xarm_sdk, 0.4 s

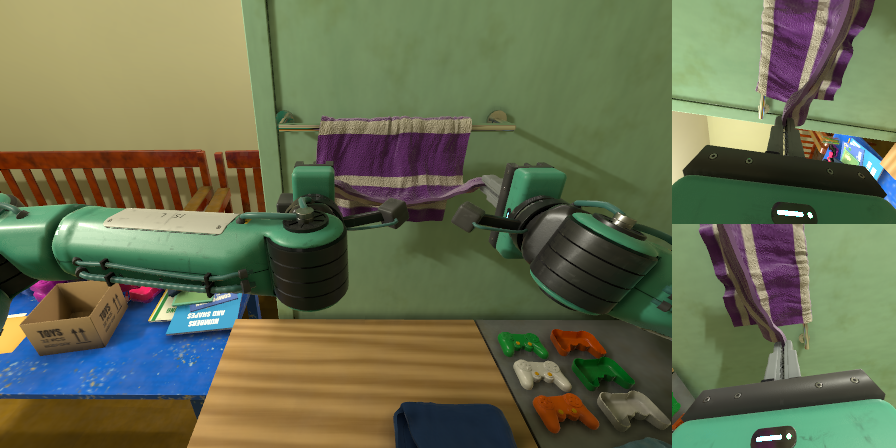R 592 -233 1291, 100 -1 -3, 3 1 100, 3. L 594 26 1291, 100 1 -4, -4 0 -100, 4. Base. Head 0 29. Camera 146 -1 1468, 88 0 -48, 0 -100 0
right.set_servo_cartesian([591.7, -232.7, 1290.5, 91.9, 0.7, 89.6])
right.set_gripper_position(21)
left.set_servo_cartesian([594.4, 26.2, 1291.3, -92.0, -0.2, -89.3])
left.set_gripper_position(28)
base.move(0.0, 0.0, 0.0)
head.move(0.1, 28.6)

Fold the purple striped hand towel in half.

right.set_servo_cartesian([558.5, -227.9, 1333.5, 102.9, 0.3, 90.0])
right.set_gripper_position(2)
left.set_servo_cartesian([561.1, 29.3, 1333.9, -103.0, 0.1, -89.4])
left.set_gripper_position(0)
base.move(0.1, 0.0, 0.0)
